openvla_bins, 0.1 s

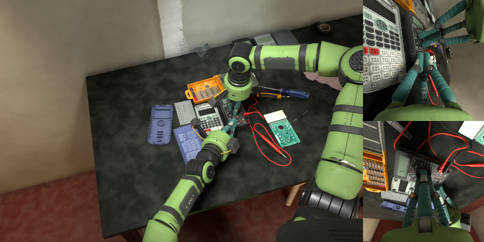R 174 -40 991, 6 56 82, 93 27 -25, 13. L 165 7 964, 50 -56 66, 7 -73 -68, 2. Camera 844, -6 -56 -82

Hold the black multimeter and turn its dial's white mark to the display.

129 127 128 126 104 93 0 128 128 128 128 128 128 1
